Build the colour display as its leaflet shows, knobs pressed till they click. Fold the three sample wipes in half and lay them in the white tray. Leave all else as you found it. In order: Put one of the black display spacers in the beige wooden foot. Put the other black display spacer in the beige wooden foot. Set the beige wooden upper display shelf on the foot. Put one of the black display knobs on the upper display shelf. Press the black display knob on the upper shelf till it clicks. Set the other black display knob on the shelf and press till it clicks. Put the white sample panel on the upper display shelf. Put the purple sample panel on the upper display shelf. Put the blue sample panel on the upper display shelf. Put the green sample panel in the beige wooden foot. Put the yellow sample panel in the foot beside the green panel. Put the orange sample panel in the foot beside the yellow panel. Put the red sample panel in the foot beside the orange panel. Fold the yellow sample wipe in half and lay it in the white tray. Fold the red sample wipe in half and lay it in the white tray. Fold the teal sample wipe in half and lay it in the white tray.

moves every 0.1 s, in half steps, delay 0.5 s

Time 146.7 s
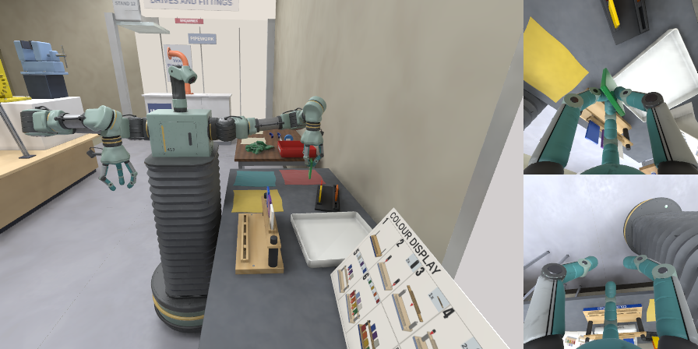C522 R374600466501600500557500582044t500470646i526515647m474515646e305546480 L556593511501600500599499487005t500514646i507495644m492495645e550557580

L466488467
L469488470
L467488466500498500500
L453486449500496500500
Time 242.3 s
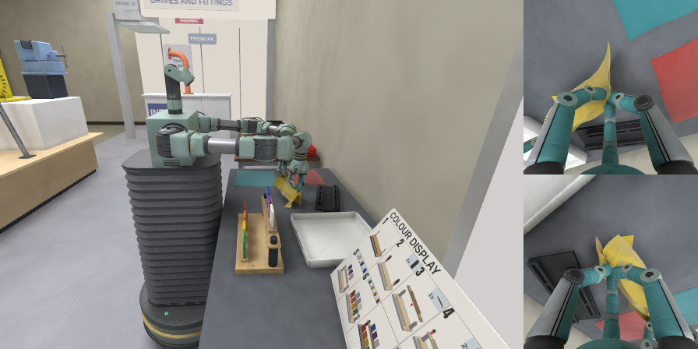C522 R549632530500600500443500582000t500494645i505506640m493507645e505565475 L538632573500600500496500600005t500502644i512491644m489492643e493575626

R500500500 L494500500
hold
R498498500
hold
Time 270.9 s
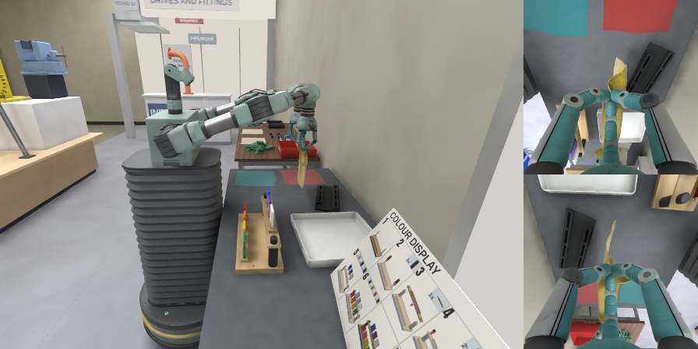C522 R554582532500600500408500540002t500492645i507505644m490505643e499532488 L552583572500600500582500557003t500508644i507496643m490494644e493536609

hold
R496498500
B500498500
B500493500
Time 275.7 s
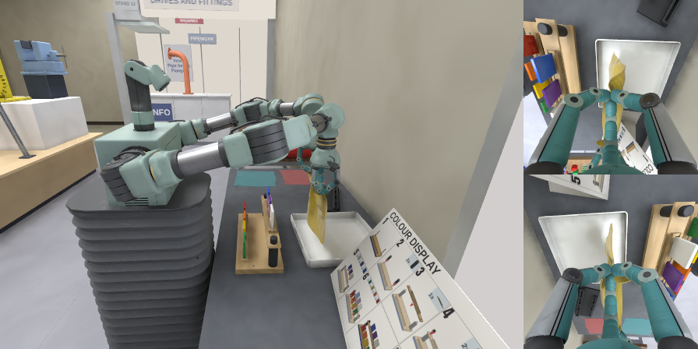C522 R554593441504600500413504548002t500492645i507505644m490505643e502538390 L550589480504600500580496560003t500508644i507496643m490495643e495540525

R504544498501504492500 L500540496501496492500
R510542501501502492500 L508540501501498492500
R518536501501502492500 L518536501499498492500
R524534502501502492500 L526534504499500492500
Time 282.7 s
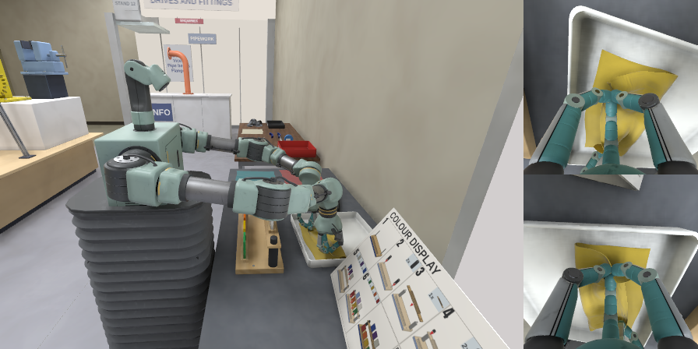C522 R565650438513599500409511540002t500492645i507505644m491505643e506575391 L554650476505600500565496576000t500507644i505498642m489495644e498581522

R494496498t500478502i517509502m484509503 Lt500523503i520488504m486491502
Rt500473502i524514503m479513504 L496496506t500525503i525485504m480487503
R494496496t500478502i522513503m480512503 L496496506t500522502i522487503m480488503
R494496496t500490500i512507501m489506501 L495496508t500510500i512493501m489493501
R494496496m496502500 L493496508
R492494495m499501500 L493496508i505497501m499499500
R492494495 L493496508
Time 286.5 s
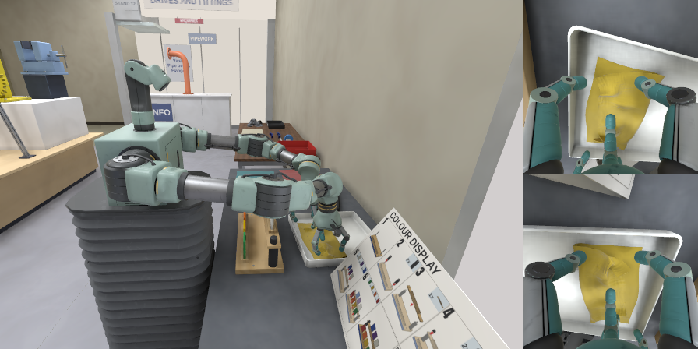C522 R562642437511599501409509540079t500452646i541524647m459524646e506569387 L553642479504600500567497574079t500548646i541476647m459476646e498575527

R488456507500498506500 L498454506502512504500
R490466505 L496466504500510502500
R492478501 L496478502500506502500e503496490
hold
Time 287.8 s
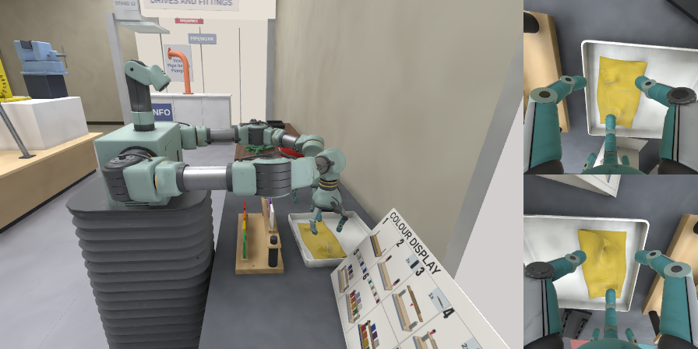C522 R559625439503600500408503538079t500452646i541524647m459524646e506558389 L552626481500600500577500564079t500548646i541476646m459476646e498564527

R498516500500522500500t500505500i495498500m504498500 L498518500500486498500t500495500i496502500m504502500
R498516500500524500500t500505500i495498500m504497500 L498520500500486498500t500495500i496502500m504502500
R498516500500524500500t500505500i495497500m504497500 L498520500500486498500t500495500i496502500m504502500
R498518500500524502500t500505500i496497500m504497500 L498520500500486500500t500495500i496502500m504502500
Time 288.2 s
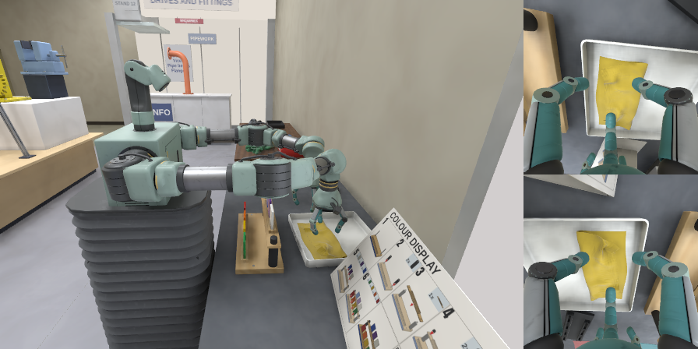C522 R559627439503600500410502543070t500457646i537521647m462522646e506559389 L553627481500600500575500566070t500543646i537478647m463479646e498565527

R498518500500524502500t500505500i496497500m504498500 L500520500500486500500t500495500i496502500m504502500
R498516500500524502500t500504500i496497500m504498500 L500518500500486500500t500495500i496502500m504502500
R496516500500524502500t500504500i495498500m504498500 L500516500500486500500t500495500i496502500m504502500
R496516500500524500500t500504500i495498500m504498500 L498516500500488500500t500495500i496502500m504503500
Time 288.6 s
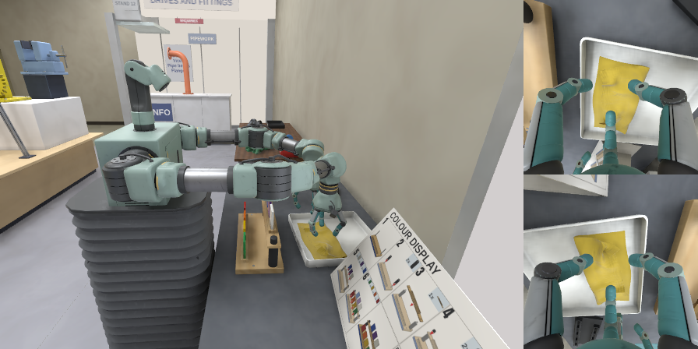C522 R559629439502600500416502554058t500463646i532519647m467519647e507561390 L553630481500600500570500571059t500536646i533481647m467481646e498567527

R496516500500524500500t500504500i495498500m504498500 L498516500500488500500t500495500i496503500m504503500
R498514500502524500500t500504500i496497500m504498500 L498516500500488500500t500495500i496503500m504502500
R498512498502524502500t500504500i496497500m504498500 L498514500500488500500t500495500i496503500m504502500
R498514500500522502500t500504500i496497500m504498500 L498514500500488500500t500495500i496502500m504502500
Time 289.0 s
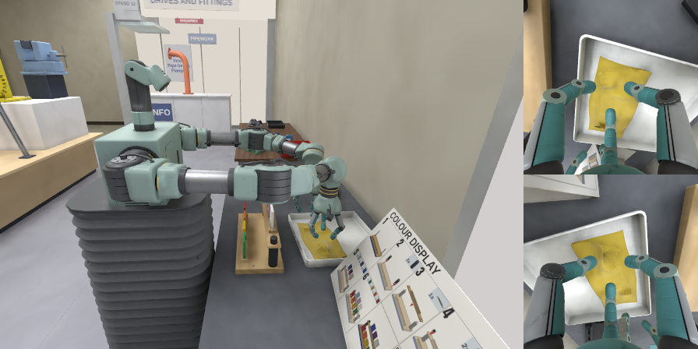C522 R559633439501600500423501564047t500469646i527515647m472516647e507563391 L553634481500600500565500576048t500530646i528484647m472483646e498570526

R498516500500520502500t500504500i495497500m504498500 L498516502500490500500t500495500i496502500m504502500
R496518500500516500500t500504500i495497500m504497500 L498518502500492500500t500495500i496502500m504502500
R498518500500514500500t500504500i495497500m504497500 L498520502500494498500t500495500i496502500m504502500
R498518498500512500500t500504500i495497500m504497500 L498520500500494498500t500495500i496502500m504503500
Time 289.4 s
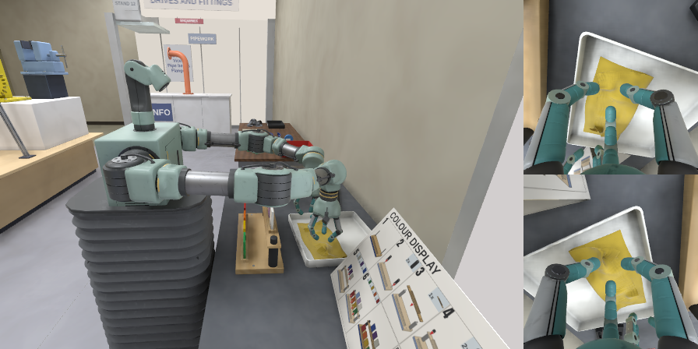C522 R559635439500600500433500574036t500474646i522513647m476514647e507566391 L553637481500600500559500581036t500523646i524487647m476486646e498572525

R498520500500512500500t500504500i495497500m504498500 L498520500t500495500i496502500m504503500
R496520500500510500500t500504500i495497500m505498500 L498520500500496500500t500495500i496503500m504503500
R496522500500510500500t500504500i495497500m505498500 L496520500500496500500t500495500i495503500m504502500
R496520500500510500500t500504500i495497499m505497500 L496520500500496500500t500495500i495503500m504502500
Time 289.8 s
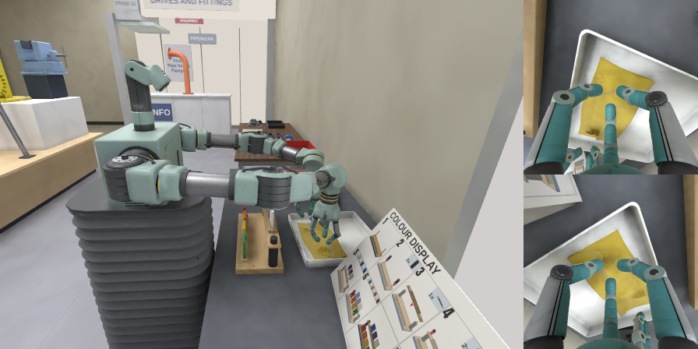C522 R559638439500600500441500581025t500479646i516509647m481511647e507568392 L554640481500600500555500584025t500517646i519489647m481489646e498574525

R496520500500510500500t500504500i495497499m505497500 L496520500500496500500t500495500i495502500m504502500
R496518500500510500500t500504500i495497500m505497500 L496518500500496500500t500496500i495503500m504502500
R496516500500510500500t500504500m505497500 L496516500500496500500t500497500i495503500m504503500
R496512500t500505500i498499500m505497500 L496512500i495503500m504503500
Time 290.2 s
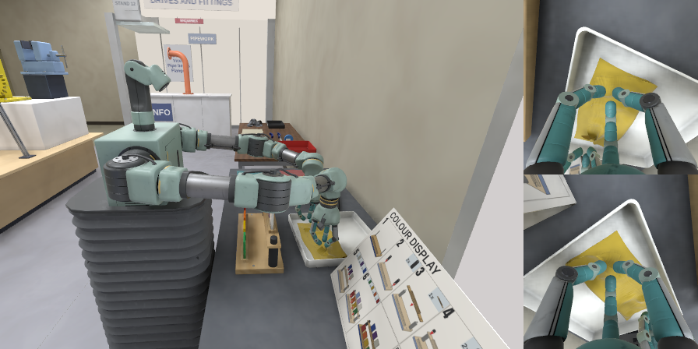C522 R559642439499600500446499584013t500485646i510506647m486508647e507570392 L554643481500600500553500585013t500511647i514492647m485492647e498576525

R498508500500506498500t500505500m505497499 L496510500500496500500i495503499m505503500
Rt500506500i495497499m507496499 Lm506503499
Rt500507499m507496498 Lt500495498i494504496m505503497
Rt500508499m507496498 Li493504496m505503496
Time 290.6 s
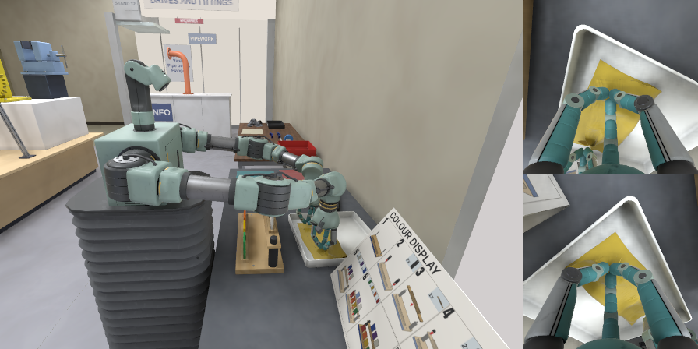C522 R559646439499600500451499587002t500489647i505503647m491505647e507573393 L554647481500600500551500586003t500505647i509495647m490494647e498579524

Rt500507496i492495495m509495495
Rt500511494i486492492m514492492 Lt500495497i493504496m505503497
Rt500515492i481489488m519488488
Rt500516492i480488487m520488487 Li493505496
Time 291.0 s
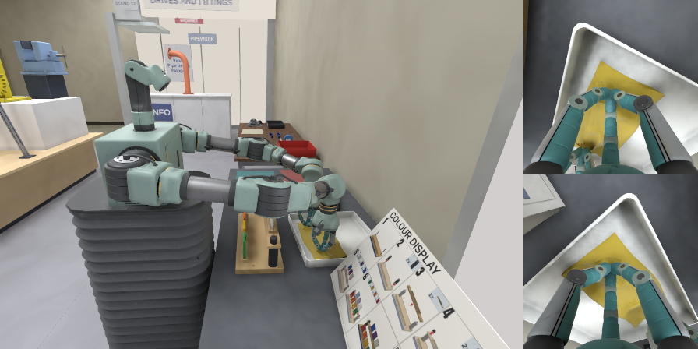C522 R559647439500600500454500589000t500492648i506504649m493504649e507574393 L554649481500600500549500587000t500506648i508496648m492496648e498580524

Li493504496
hold
Li494504496
R496502500 L498500502t500496497
R496510500 L498506502t500496498
R496518500 L498512500
R496522500 L496514500t500496498i494503497m505503497
R496520500 L496512500t500495498
R496512500 L496510502t500492496i490506494m509505495
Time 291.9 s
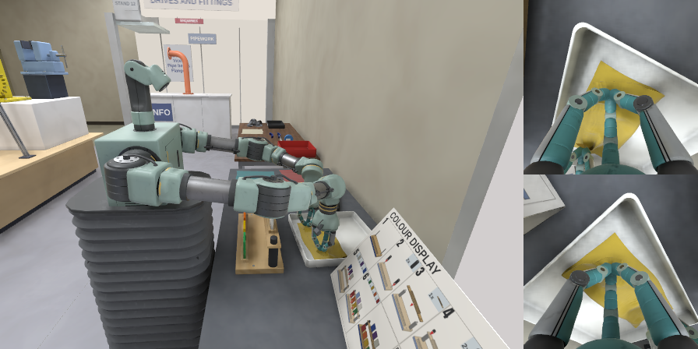C522 R559647439500600500454500589000t500494648i505504649m494504649e507574393 L554649481500600500549500587000t500505647i507495648m492495647e498580524

Lt500488493i485509490m514508491
L498504500t500488493i485510490m514509491
R496502500 Lt500487493i485510490
R496500500 L498502500
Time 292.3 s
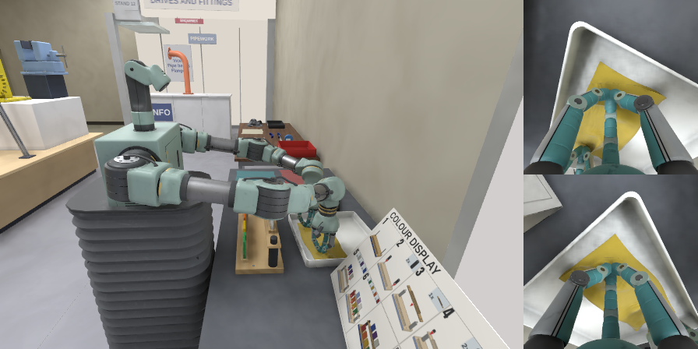C522 R559650439500600500454500589000t500494648i505504649m494504649e506576393 L554651481500600500549500587000t500506647i507495647m493495647e498582523

hold
hold
hold
R496500498500494500500 L498500502500504500500
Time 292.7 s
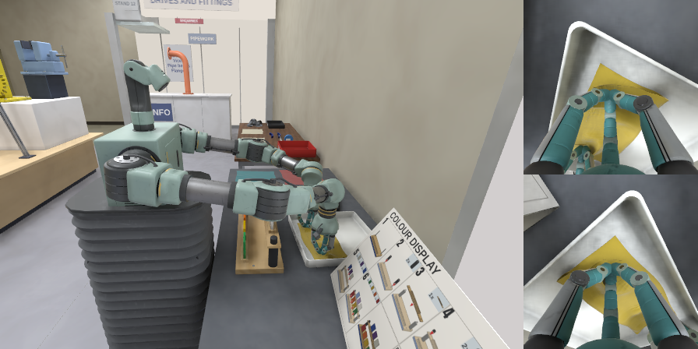C522 R559651439500600500454500589000t500494648i505504649m494503649e506577393 L553652481500600500549500587000t500505646i505495647m494495646e497582523

R494500496500490500500 L496500504500508500500
R492500493500480500500 L495502508500516500500
R491500489500474500500 L493502510500522500500
R489500487498470500500 L493500512500526500500
R489500485498468500500 L491500513500526500500
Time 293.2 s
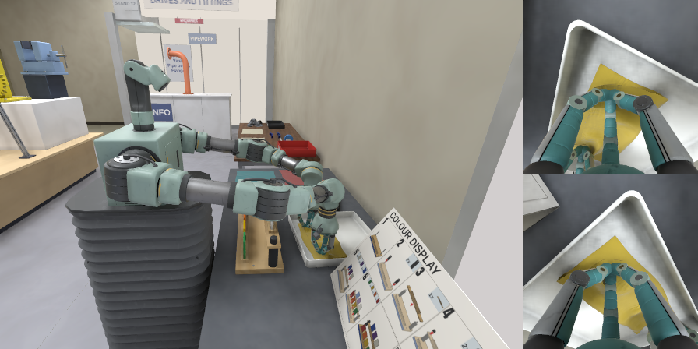C522 R559651439500600500454500589000t500494648i505504649m494503649e506577393 L554652481500600500549500587000t500505647i505496647m494496646e497582523

R489500485498466500500 L491500513500526500500m514509491
R489500485500466500500 L491502513500526500500
R489500485500466502500 L493502514500528500500
R489500485500466502500 L493502514500528500500
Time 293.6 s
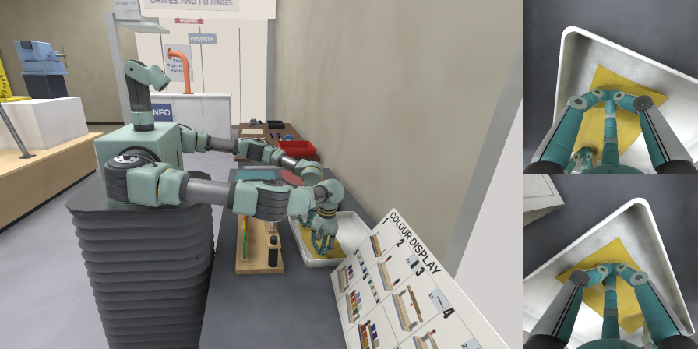C522 R559651438500600501445499583000t500494648i505504649m494503649e506576392 L553652482500600500556500583000t500504647i505495647m493496647e497582524

R489500485500464500500 L493502514500528500500
R489500485500466500500 L493502516500528500500
R489502487498468500500 L493500514500526500500
R491500489498472500500 L493502514500522500500
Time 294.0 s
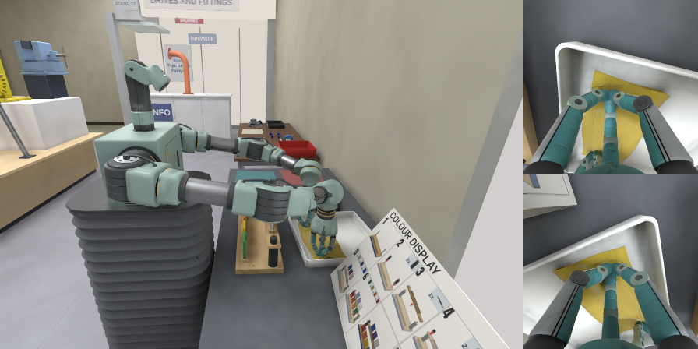C522 R557651436500600500429500570000t500494648i505504649m494503649e506575389 L553652484500600500569500573000t500504647i505495647m493496647e497581526

R491500489498476500500 L493502512500518500500
R493502491500482500500 L493502510500514500500
hold
hold
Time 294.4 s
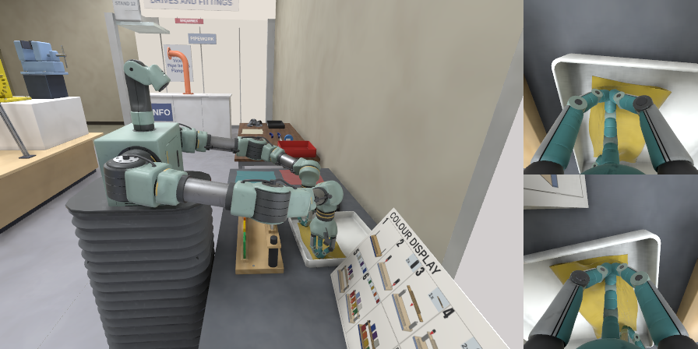C522 R556651434500600500419500558000t500494648i505504649m494503649e506575387 L552652485500600500578500563000t500504647i505495647m493496647e497581528

R496502496
hold
hold
R496496496 L498496504
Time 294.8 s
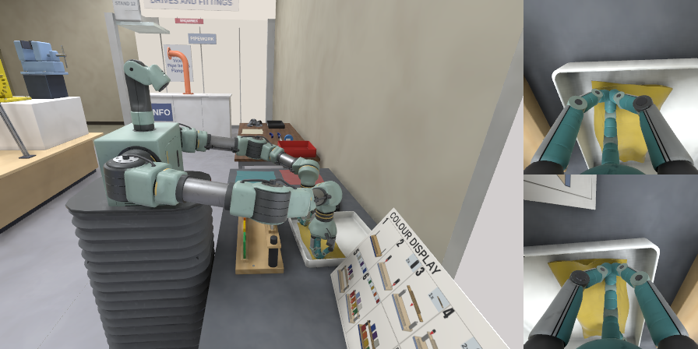C522 R555651433500600500412500547000t500494648i505504649m494503649e506574385 L552652486501600499584500555000t500504647i505495647m493496647e496580530

R496490496 L496490504
R496478498 L496478504
R496468500 L496468502
R496470500 L496470500t500487493
R496480500
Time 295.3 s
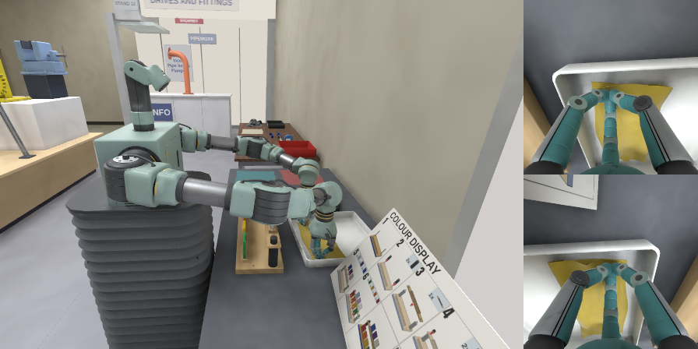C522 R555651433500600500411500546000t500494648i505504649m494503649e506574385 L552652486501600499584500554000t500504647i505495647m493496647e496580530

hold
Rt500502498i498498497m502498497 Lt500488493
hold
Rm503498497
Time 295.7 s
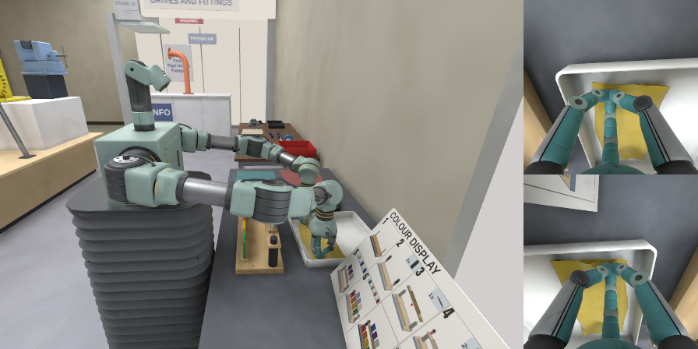C522 R555649432500600500411500546000t500494648i505504649m494504649e506573384 L552650487500600499584500554000t500505647i505495647m493496647e496579531

Rt500505498i495497497m506497497 Lt500494497i493506496m507504496
R498496500500498500500i495496497 L498496500t500497498i496504498m504502498
R498490502t500495500i504501499m497501499 L498490502500502500500t500507500i504499500m496498500
R498482504500494500500t500475501i521511500m479511500 L500482502500504500500t500527502i522489502m479488502
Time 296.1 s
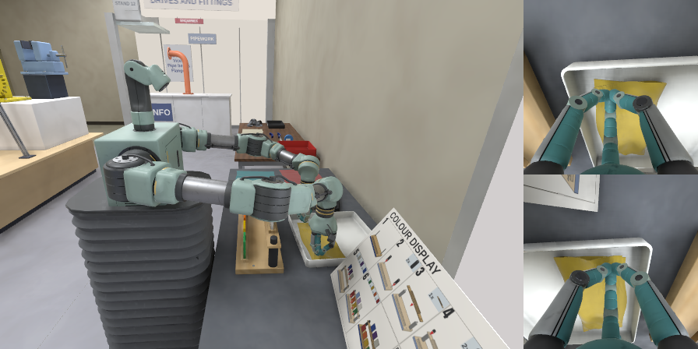C522 R555647432500600500411500546000t500494648i505504649m494504649e506571384 L551647487500600500584500554000t500505647i505495647m493496647e497577531

R499472508500492500500t500467500i533519499m467519499 L500470502500508500500t500535500i535481500m467481500
R499462510500488500500t500468499i531518499m469518499 L500460502500510500500t500533499i532482499m470482499
R501456512500486500500t500479498 L502454502502512500500t500520498
R503454512500484498500 L502450502502512500500i508496498m492496499
R503452512500482498500t500496499 L504450502500514500500
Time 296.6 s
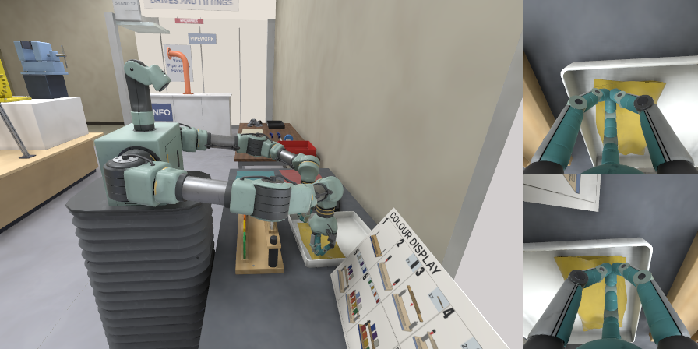C522 R555647432500600500411500546000t500492648i507505648m493505648e506571384 L552647487500600499584500554001t500507647i506495647m492495647e497577531

R503452512500480500500 L504450502500516500500
R503450514500480500500 L504450504500518500500
R505452514500480500500 L504450504500518500500
R503456512500482500500 L504454504500516500500
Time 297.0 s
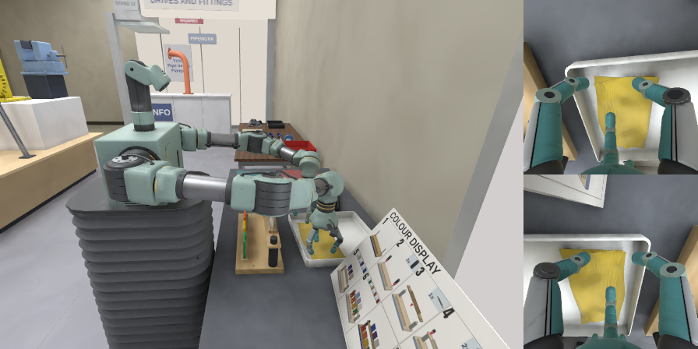C522 R556641434500600500408500540078t500453647i540524647m459523647e506567385 L552641487500600500587500549079t500547647i541476647m459476647e497572531

R503460512500484500500 L504460504500514500500
R501468510500486500500 L502468504500512500500
R499474508500490500500 L502476502500510500500
R500482504 L500482502
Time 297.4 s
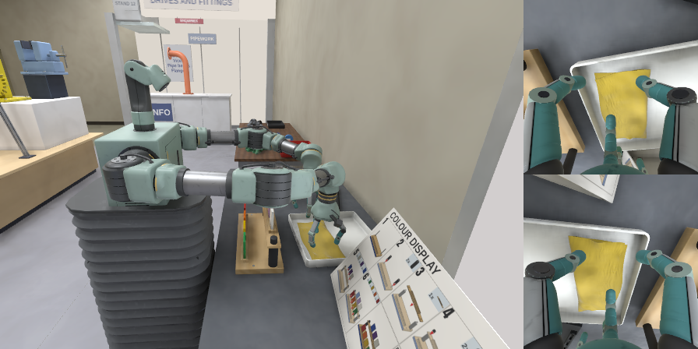C522 R557635436500600500405500531082t500451647i542525647m457525647e506563387 L553635487500600500591500542082t500549647i542476646m458476647e497568531

L498490500
hold
hold
hold
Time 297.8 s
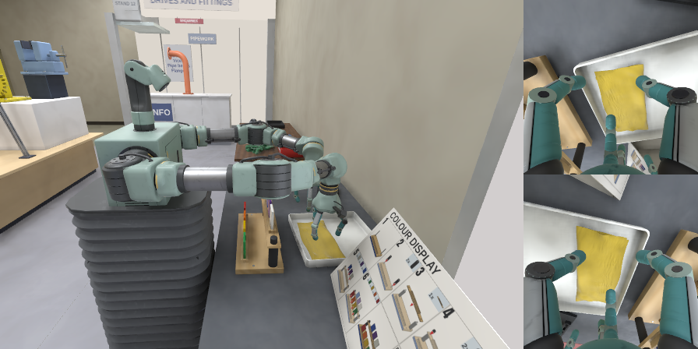C522 R558629438500600500402500522082t500451647i542525647m457525647e506559389 L554629488500600500594500534082t500549647i542476646m458476647e497564531

B500503500
B500508500
B500515500
B500522500
B500529500
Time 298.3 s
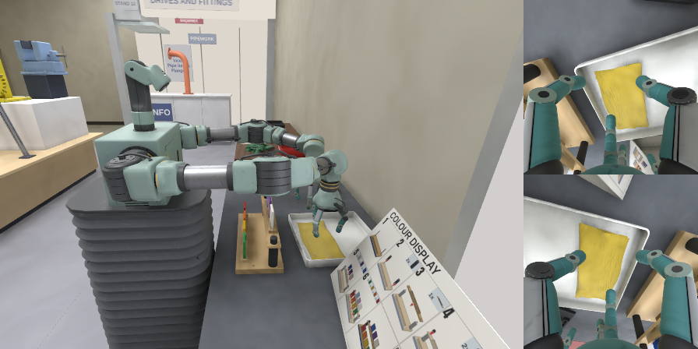C522 R558627438500600500402500520082t500451647i542525647m457525647e506558390 L555627488500600500595500532082t500549647i542476646m458476647e497563530

B499534500
B499540501
B499545501
B500550500
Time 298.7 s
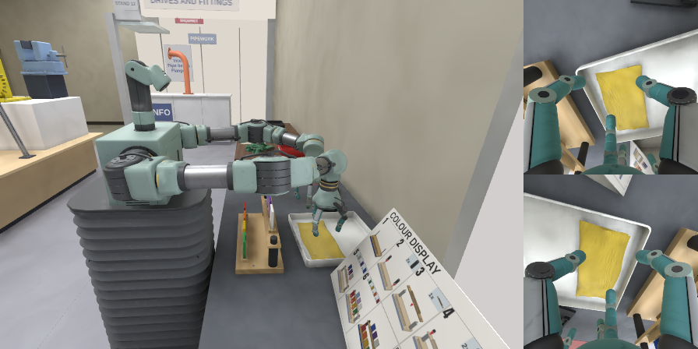C522 R558627440500600500402500520082t500451647i542525647m457525647e506558393 L554627490500600500595500532082t500549647i542476646m458476647e497563533

B500555500
B499559501
B499563501
B499566501
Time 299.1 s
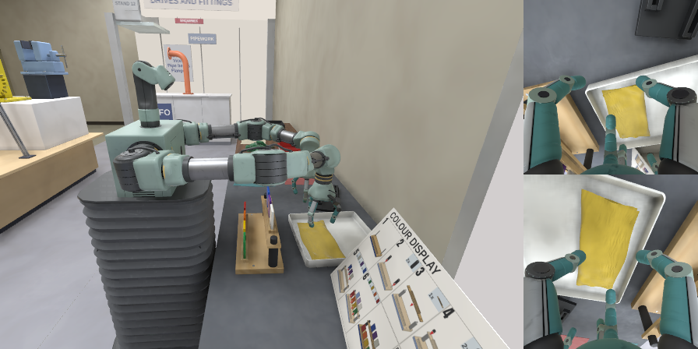C522 R557627456500600500402500520082t500451647i542525647m457525647e505558408 L553627506500600500595500532082t500549647i542476646m458476647e496563548

B499568501
B499570501
B499571500
B499572500
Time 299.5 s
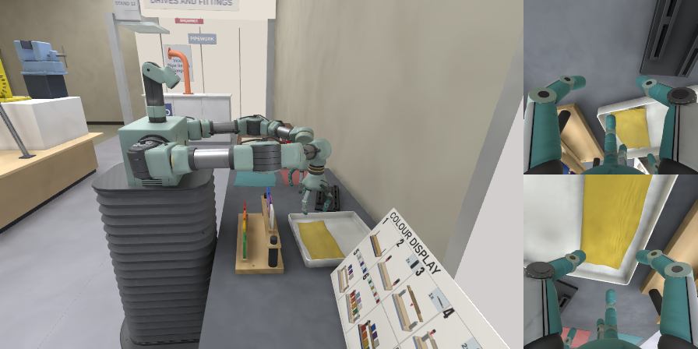C522 R555627479500600500402500520082t500451647i542525647m457525647e503558431 L552627529500600500595500532082t500549647i542476646m458476647e494563571

B499572501
B500571501
B500570501
B499569501
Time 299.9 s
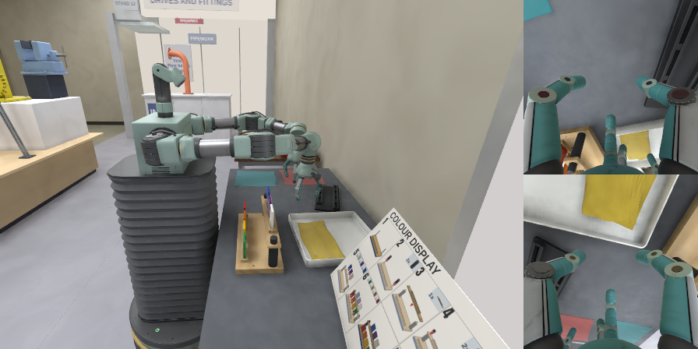C522 R553627508500600500402500519082t500451647i542525647m457525647e501558460 L549627558500600500595500532082t500549647i542476646m458476647e491563601

B499567501
B499563500
B499559500
B499556501
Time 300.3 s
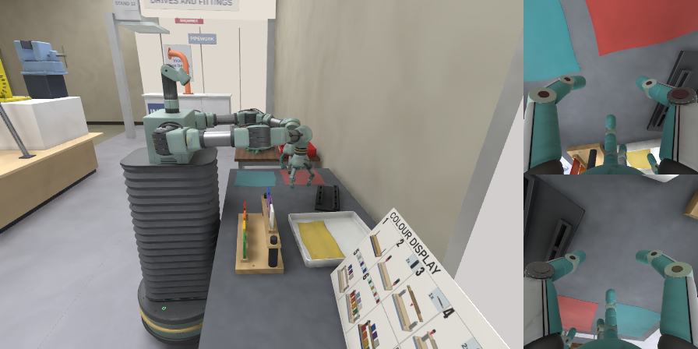C522 R550627540500600500402500519082t500451647i542525647m457525647e499558491 L546627590500600500595500533082t500549647i542476646m458476647e489563631

B499551501
B500546500
B500541500
B500536501
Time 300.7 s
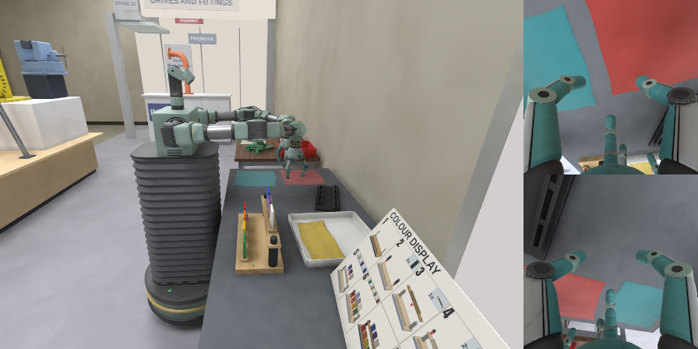C522 R548627569500600500402500519082t500451647i542525647m457525647e496558520 L544627619500600500595500533082t500549647i542476646m458476647e486563660

B499529501
B500523500
B500517500
B500510500
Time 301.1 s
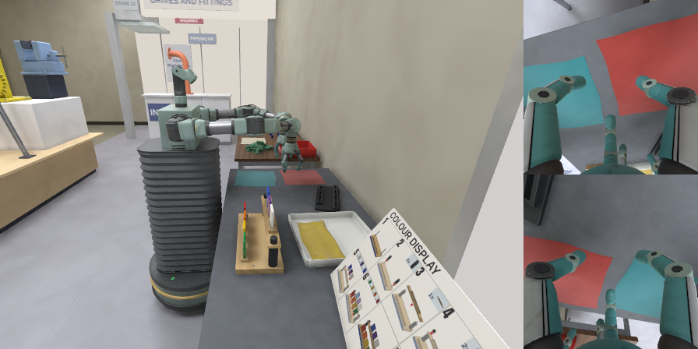C522 R546627592500600500402500519082t500451647i542525647m457525647e495558543 L542627642500600500594500533082t500549647i542476646m458476647e484563683

hold
hold
L496498496
R498506496 L498506496
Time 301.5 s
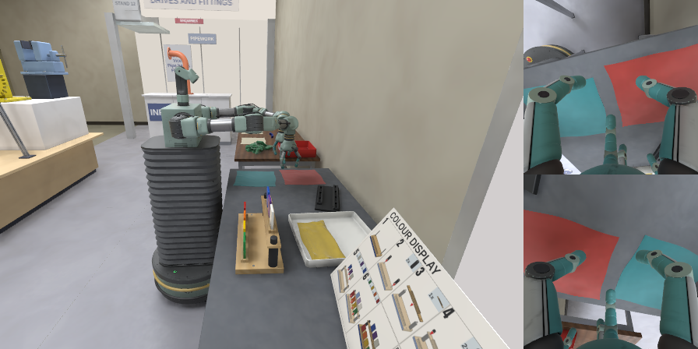C522 R545627605500600500402500519082t500451647i542525647m457525647e494558556 L541627655500600500594500533082t500549647i542476646m458476647e483563696

R500518496 L502518496
R505534490500502500500 L507534492
R507546483 L511546487
R510554479500504500500 L513552483
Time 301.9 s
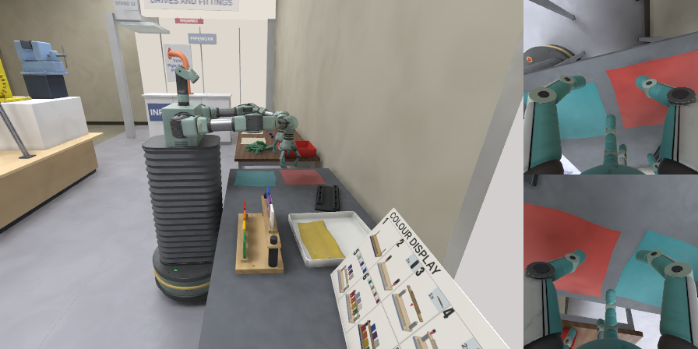C522 R545627607500600500402500519082t500451647i542525647m457525647e493558558 L540627657500600500594500533082t500549647i542476646m458476647e483563699

R510558477500504498500 L511556481
R508560481500504498500 L510558481
R505560484 L507560486
R503556490 L505556490
